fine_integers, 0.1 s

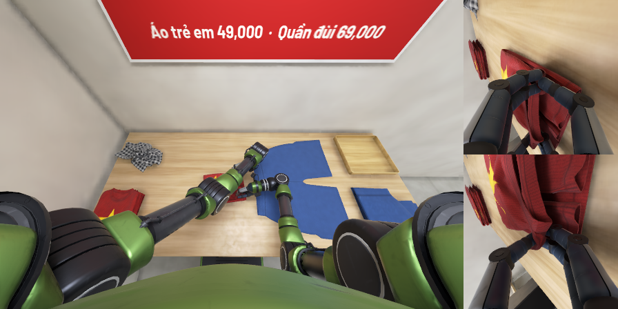R 377 -41 837, -10 73 -67, 10 -66 -74, 0, tips 0 -8 145, 12 4 147, -12 2 147. L 514 -20 835, -10 73 -67, 9 -67 -74, 0, tips 0 5 141, 12 -6 145, -12 -5 144. Base. Head 0 57. Camera 103 -1 1678, 54 0 -84, 0 -100 0
37736,-4078,83667,-23013,-1633,650,0,0,-755,14524,1151,411,14671,-1151,184,14726,51386,-2037,83463,-23035,-1560,725,0,0,478,14145,1152,-625,14454,-1151,-477,14397,0,0,0,-2,10009

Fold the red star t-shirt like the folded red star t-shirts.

37625,-4051,83709,-23009,-1632,648,0,0,795,13524,1152,-639,13921,-1151,-866,13926,51376,-2020,83582,-23020,-1656,782,0,0,-272,13695,1152,76,14054,-1152,23,14097,3,-20,-2,-2,10009
